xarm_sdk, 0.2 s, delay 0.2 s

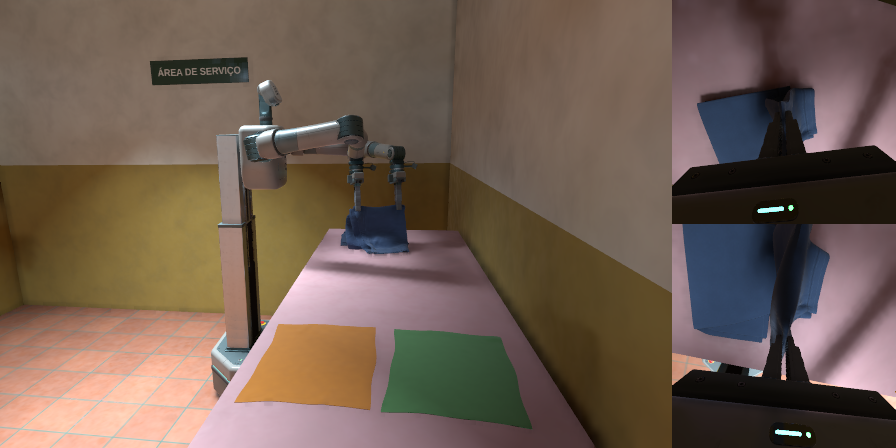R 502 -87 1008, 4 -21 -98, 20 -96 21, 7. L 695 -47 1008, 4 -20 -98, 19 -96 21, 7. Base. Camera 583 -2041 1371, -9 97 -22, 100 9 -2
right.set_servo_cartesian([501.8, -86.9, 1008.1, 167.9, 0.0, 11.5])
right.set_gripper_position(48)
left.set_servo_cartesian([695.2, -47.0, 1007.6, 168.1, -0.2, 11.5])
left.set_gripper_position(48)
base.move(0.0, 0.0, 0.0)

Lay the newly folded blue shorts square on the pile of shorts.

right.set_servo_cartesian([493.4, -46.0, 990.8, 163.8, -0.1, 11.5])
left.set_servo_cartesian([686.9, -6.2, 990.0, 163.7, 0.1, 11.1])
left.set_gripper_position(45)
